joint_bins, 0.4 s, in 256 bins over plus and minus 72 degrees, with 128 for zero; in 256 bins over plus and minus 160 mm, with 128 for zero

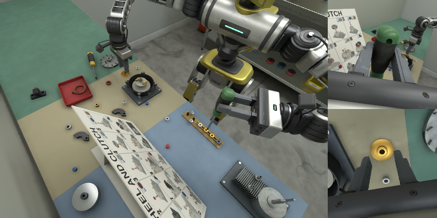R joints 108 78 -115 112 -89 82 44, 378 -367 46, 0 0 -100, -18 -98 0, 39. L joints 69 72 -63 115 -25 31 -66, 455 131 281, 34 -94 -6, -94 -34 0, 31. Torso joints 385. Base. Camera 742 151 594, -46 -32 -83, -63 77 5

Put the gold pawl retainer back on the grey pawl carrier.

131 126 118 127 126 121 128 83 128 128 128 128 128 128 128 0 127 128 128 128
